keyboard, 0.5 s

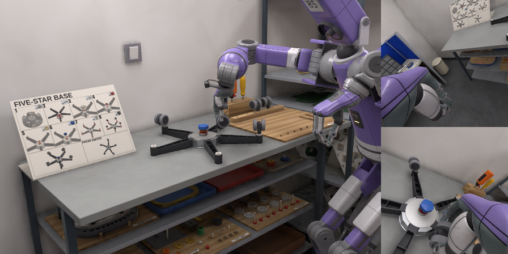R 101 447 1598, 1 100 0, -13 0 99, 43, tips 15 17 124, 23 75 125, 6 75 125, -10 42 56. L 344 360 1025, 0 100 0, 100 0 1, 0, tips 14 -41 123, 22 -50 125, 4 -50 125, -13 -51 122. Base. Camera 582, -1 29 96, 100 4 0

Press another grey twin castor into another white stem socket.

R> x15 thumb -1 0 -1 middle 1 0 1 ring 0 1 -1 B 17 72 3.8
